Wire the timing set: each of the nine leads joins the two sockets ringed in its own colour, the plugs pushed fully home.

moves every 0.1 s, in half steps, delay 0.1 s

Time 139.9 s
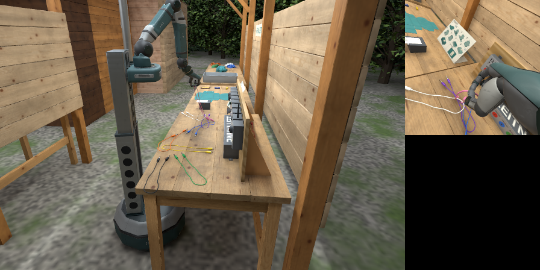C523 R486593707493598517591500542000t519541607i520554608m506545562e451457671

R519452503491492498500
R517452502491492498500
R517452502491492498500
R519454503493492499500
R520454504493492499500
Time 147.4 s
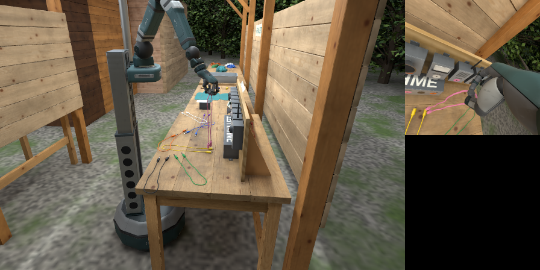C523 R510578558498600502577502436000t520541607i521554608m506545562e446453607

R503508460499506499500t499505497i499494497
R503508463
R504506471500504500500t499506496
R504504477
R501502487
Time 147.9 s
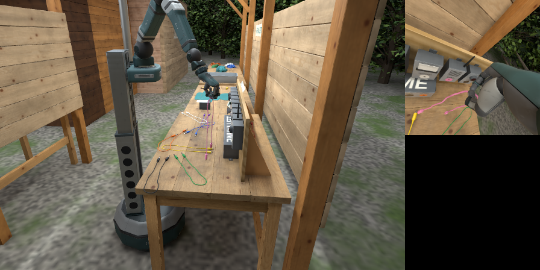C523 R511580551499600502574502433000t518541607i519554609m506545562e448457602

R500500494
hold
hold
hold
hold
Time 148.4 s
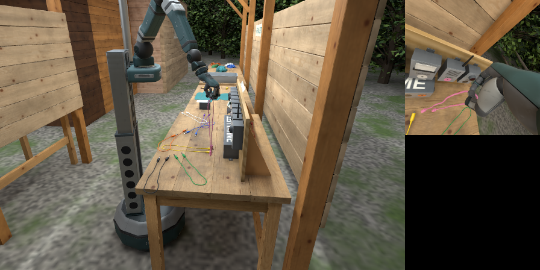C523 R511580550499600501574502433000t518541607i519554609m506545562e448457602

hold
hold
R500500500500500500500
hold
hold
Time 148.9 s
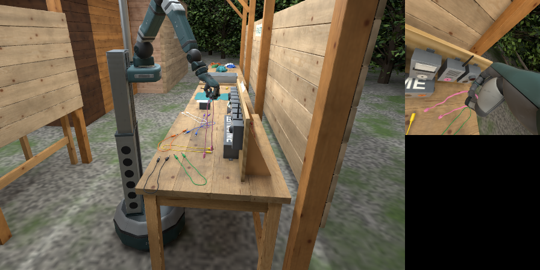C523 R511580550499600501574502433000t518541607i519554609m506545562e448457602

hold
hold
hold
hold
hold
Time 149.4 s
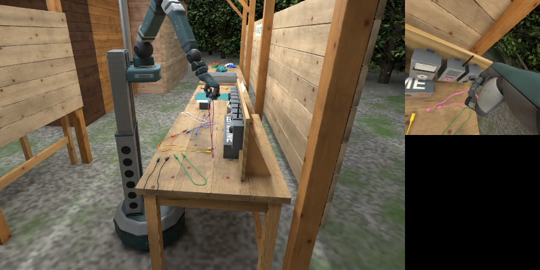C523 R511580550499600501574502433000t518541607i519554609m506545562e448457602

hold
hold
hold
hold
hold
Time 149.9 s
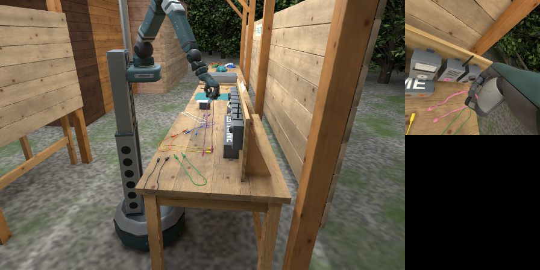C523 R511580550499600501574502433000t518541607i519554609m506545562e448457602

hold
hold
hold
hold
hold
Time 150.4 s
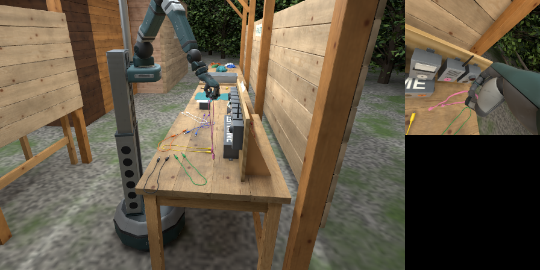C523 R511580550499600501574502433000t518541607i519554609m506545562e448457602

hold
hold
hold
hold
hold
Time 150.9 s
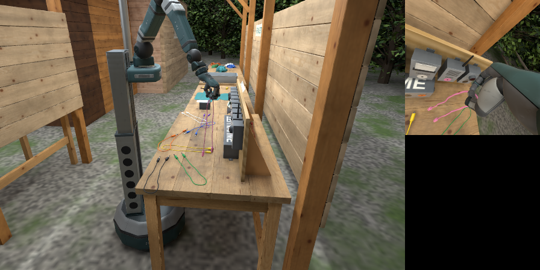C523 R511580550499600501574502433000t518541607i519554609m506545562e448457602

hold
hold
R494522489500502500500
R489546477500506500500
R484560461500508500500
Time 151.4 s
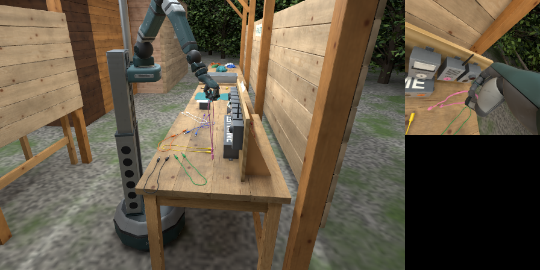C523 R510584548499600501573502432000t518541607i519554609m506545562e450460599

R480558450500510500500
R476552446500512500500
R474550445500512500500
R475550443499512499500
R475550443499510499500
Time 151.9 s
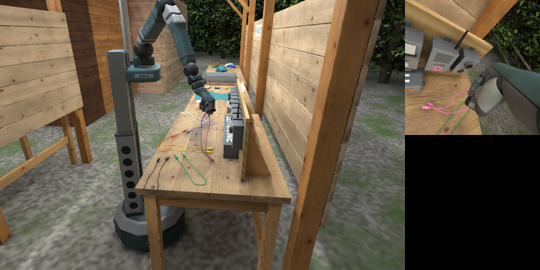C523 R505598535499600502566502425000t518541607i519554609m506545562e453470588

R474550445500510500500t500507496i501493496
R473552446500510500500t500506496i501494496
R471556448500510500500
R472556451499510499500t500507496
R472556454499510499500t500506496
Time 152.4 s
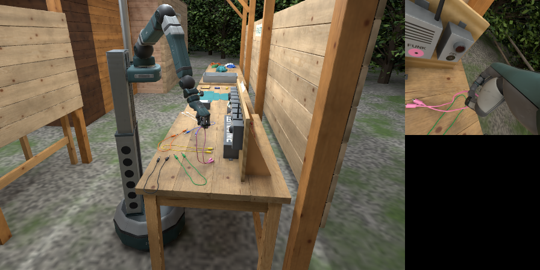C523 R499612521499600502559502419000t518541607i519554608m506545562e453483577

R472556454500508500500t500507496
R474556451500508500500t500506496
R477556450500508500500
R476558452499508499500t500507496i501493496
R476558455499508499500t501509495i502492495
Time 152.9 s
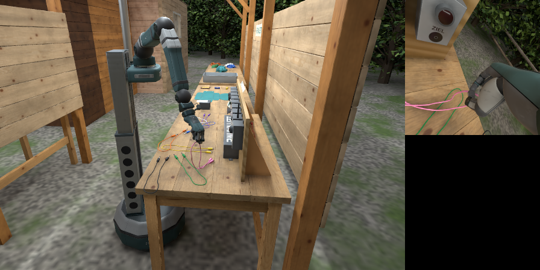C523 R493627509499600502552502415000t518541607i519554608m506545562e452498568

R476554460499506499500t501510494i502491494
R477550466500506500500t501511494i502490494
R478548470500506500500t500510494i501491494
R479548473500506500500t499506497i500494497
R479550473499506499500t500506496
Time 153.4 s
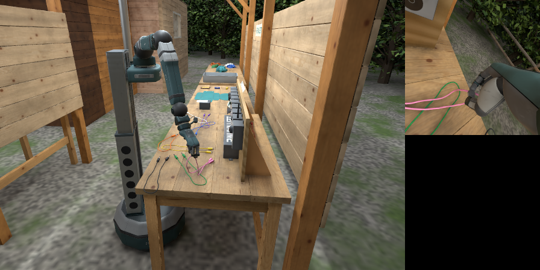C523 R487642500499600502547502412000t518541607i519554609m506545562e449512563

R479550473
R481550473499504499500t500507496i501493496
R481550473500504500500t500506496i501494496
R481550473500504500500
R481550473500504500500
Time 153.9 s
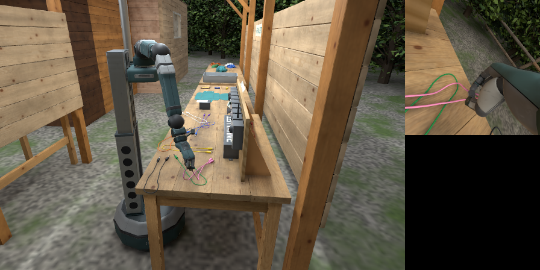C523 R482655493499600502543502410000t518541607i519554608m506545562e446527561

R481550473499506499500
R481550473
R481546473499504499500t500508496i501493496
R485542478500504500500t500506497i501494497
R496528496500500500500
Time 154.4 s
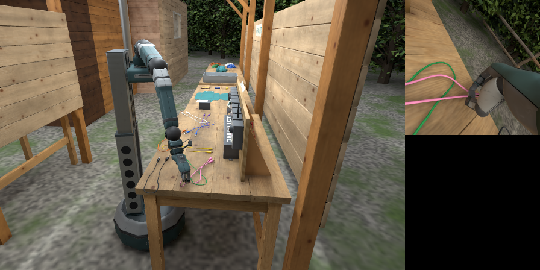C523 R478667486499600502539502408000t518541607i519554608m506545562e442544562

R506514514
R508504515t500501498i501499498m500500502
Rt499493500i499508499m500499507
R500500503t499486501i498514500m500499507
Rt499485500i498513500m500499508
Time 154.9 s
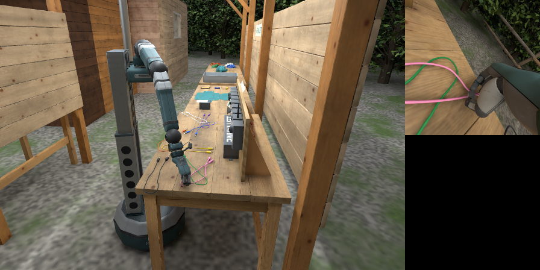C523 R479667489499600502540502408008t517531607i518564608m506544569e442545562

Ri499507500m500499504
Rt500497499m500500504
hold
hold
hold
R503482505500498500500
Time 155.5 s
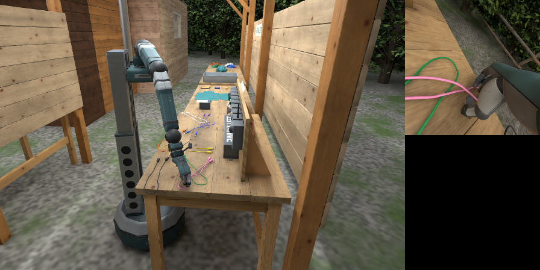C523 R479667489499600502540502408015t517526606i517568608m506544574e442545562

R506464511
R506452511
R505450510500498500500
R504438504
R501432501
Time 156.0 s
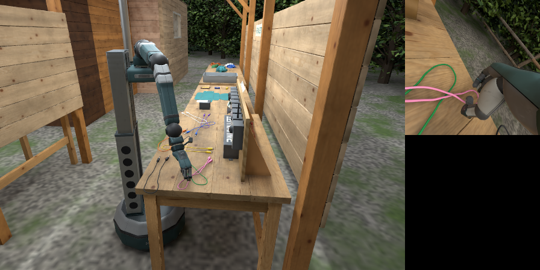C523 R480656491499600501542501409015t517526606i517568608m506544574e444530560

R500436500
R500450500
R500472500
R500490500
hold
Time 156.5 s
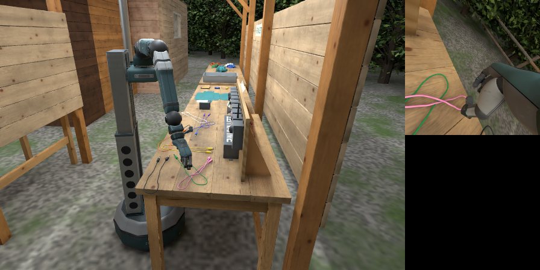C523 R480645491499600501542502409015t517526606i517568608m506544574e444519560

hold
R503502530500500497500
R507504565t500503499i500497499m500500499
R510504597500498494500t500501500i500499500m499500500
R514506617498496493500t500503499i500497499m500500499
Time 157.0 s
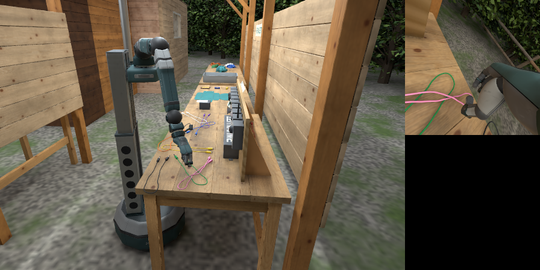C523 R481646502502600501542500409013t517527606i517566607m506544574e447515562

R513508630499494492500t500500501i500501500m500500501
R515508634499494492500i500501500
R517506635501492490500
R517508635501492490500
R515508637502490491500
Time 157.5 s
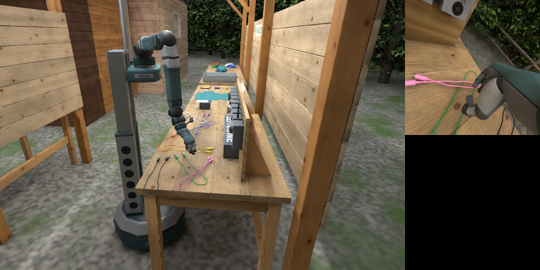C523 R485648539511599500548495412013t517527607i517567607m506544574e457509568

R515508637502488491500
R518508636502486491500
R518508636502484491500
R518508636502482491500
R517508638504480490500
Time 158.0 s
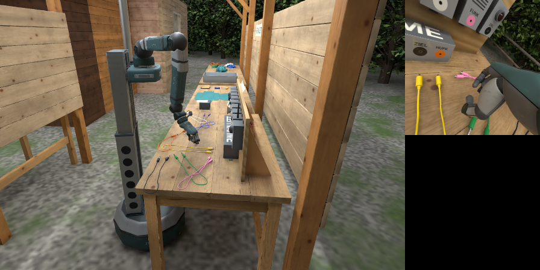C523 R489649573518598504559492420013t517527607i517567607m506544575e470513579

R517508638504478490500
R518508636504474490500
R518508636505472491500
R518508636507470493500
R518508636507468493500
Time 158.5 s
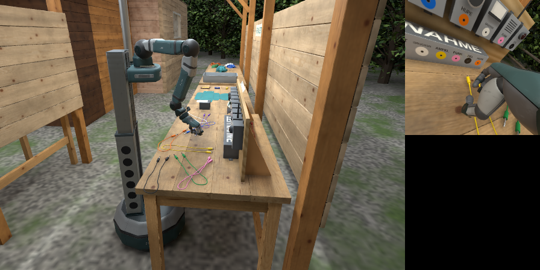C523 R493651604523597512574490434013t517527607i517567607m506544575e486521601

R517508638508466491500
R517506638508466491500
R517508638509464492500
R517508635508464494500
R517508635510466495500
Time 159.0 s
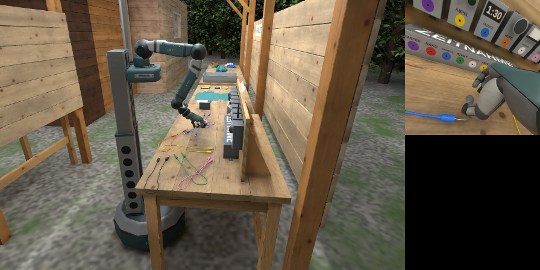C523 R497653642523594526592488462013t517527607i517567607m506544575e494527632

R517506638511466494500
R517506638511466497500
R517506638511468497500
R517506638511470497500
R517508635513472498500
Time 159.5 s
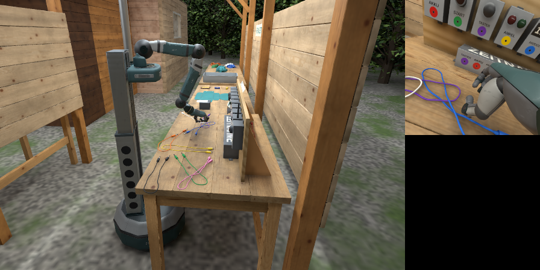C523 R500654673518590539598487485013t517527607i517567607m506544575e490528662

R517506638511474499500
R517506635511476499500
R517506635511478499500
R517506635513482501500
R515506634513482501500
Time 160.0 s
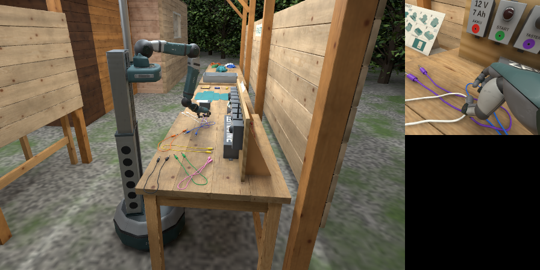C523 R505656712508585552599487505013t517527607i517567607m506544575e481529683

R513506630510484501500
R513506621510486501500
R512502598509490502500
R509502572507494501500
R504500538
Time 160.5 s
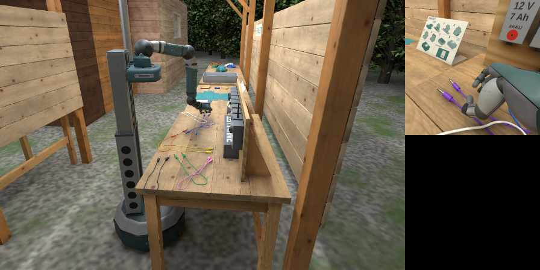C523 R508658737502581558598488513013t517527607i517567607m506544575e472532694

hold
R500498500500500500500
R500500500
hold
R499504501
R494514519500496500500
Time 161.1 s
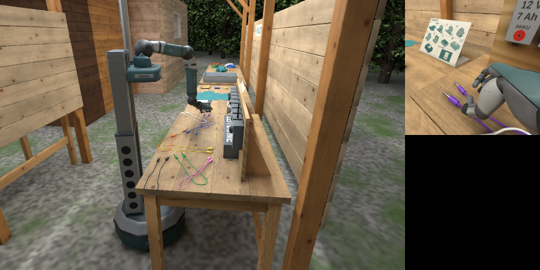C523 R508658738502581558598488514013t517527607i517567607m506544575e472533694

R489528536500494500500
R486538543500492500500
R485540541500492500500
R490536526
R496530510
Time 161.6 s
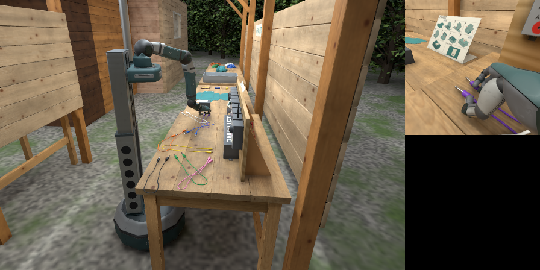C523 R505666747499581558597488520013t517527607i517567607m506544575e467542697

R500518500
hold
Rt501505500i500496501
R497508500
hold
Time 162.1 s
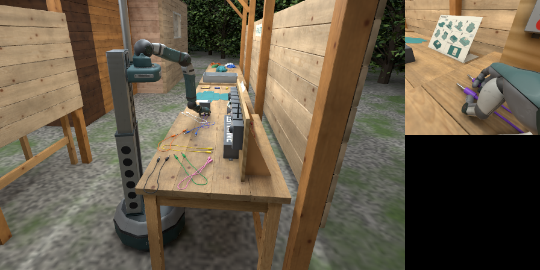C523 R505668747499581559597486520008t518531607i518564607m506544575e467544697

Ri500496501
Ri500496500
Rt500498500i500495500
Rt500496499i500495500
Rt499498499i499501500
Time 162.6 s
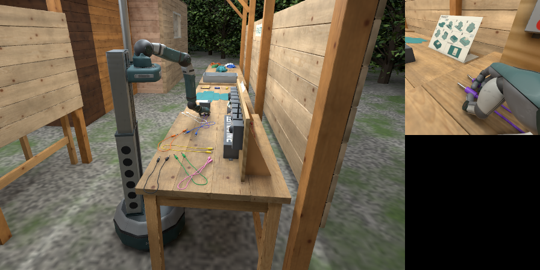C523 R505669747499581558597487520006t518530606i519558608m506544575e467545697

Rt500503499i500500499m500500499
Rt499505499i500498498m500500497
Rt500506498i501496498
Rm500500497
Rt500505499i500495499m500500497
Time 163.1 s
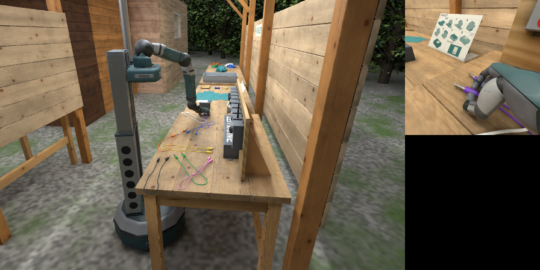C523 R505669747498581558597488520002t518534605i519558607m506544571e467545697

Rt500502500i500497499m500500497
Rt500502500m500500497
Rt501503499i501496498m500500497
Rm500500497
R500502500499504507500t500503499m500500497
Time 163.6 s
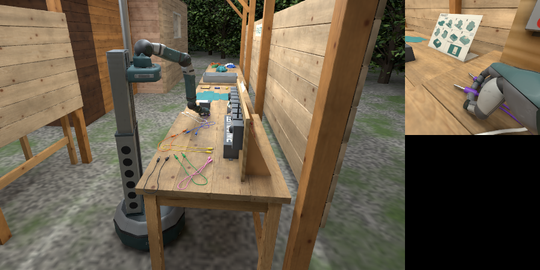C523 R505669747498581558597488520002t518534606i519558607m506544567e467545697

R500504500496508520500m500500497
R500506500496510523500t500502499i500497498
Rm500501498
Ri500497499
Rt500501500
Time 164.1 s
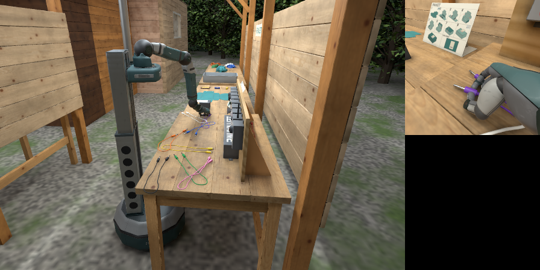C523 R504669747492582557599499515002t518534605i518558607m506545563e467542697

hold
R500490500t500504499i501494497m500500501
R500462500t501508497i502491495
R501432499500502503500
R501414496502504504500t501507497i502492496
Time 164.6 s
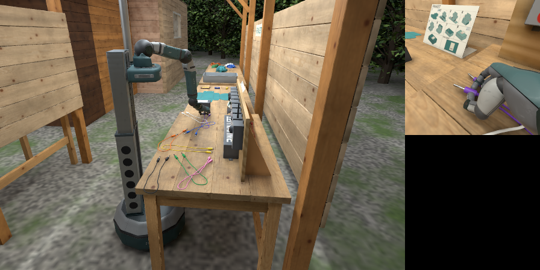C523 R505660747492582557599500514002t518534606i519558607m506545564e468534698

R504422474506516514500t501505498i501494497m500500499
R509446439514538529500t501507497i501493496
R516474410522556541500t501508496i501491495
R517492397524566545500t501509495i501490494
R516502394525570547500
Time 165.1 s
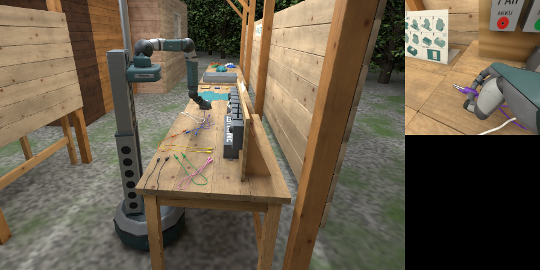C523 R507649731495571570595526480002t518534606i518558607m506545563e474519692

R516504394525572544500t501511495i502489494
R515506393525574541500
R515504393525576538500
R515502396525576538500
R515502399523576534500
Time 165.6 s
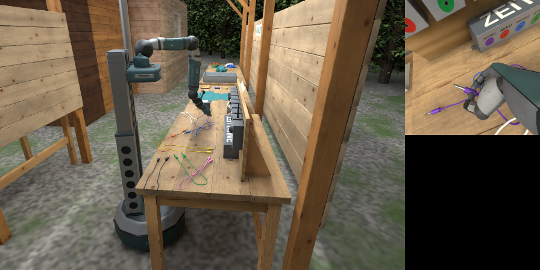C523 R512650705523556580550563441002t518534606i518558608m506545563e482515680

R514504400522578533500
R515504401523578531500
R523510416518566524500
R530526439511546518500
R538538464505526510500
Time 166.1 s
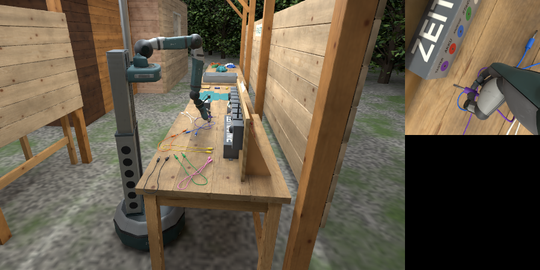C523 R518653683555553564493580440002t518534606i518558608m506545563e488514669

R541540481t501509496i502490494
R531532490499502501500t502508497i502491495
R515516495t502509496i502490494
Rt501506498i501493496
Rt501504498i501494497
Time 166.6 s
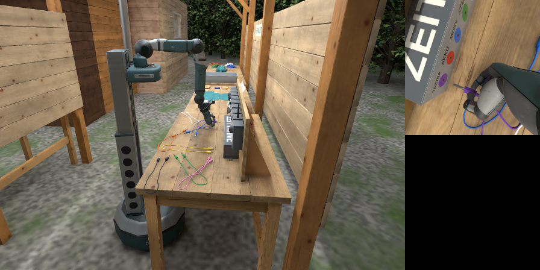C523 R524659681556554563491579440002t518534606i518558608m506545563e489520666

R499500499500500500500
R506502500499500499500
R515504498498496496500
R524506497498496493500
R527508497499496492500
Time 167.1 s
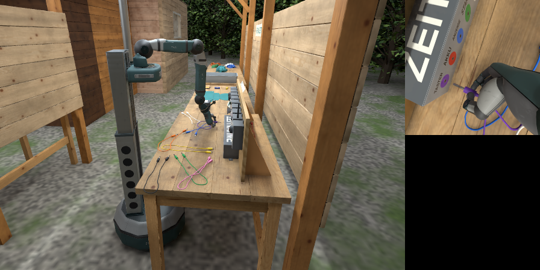C523 R527660681557552564495579439002t519534606i518557608m506545563e490522665

R524506497498496493500
R518502497
R511498497
R508492497
R504490496
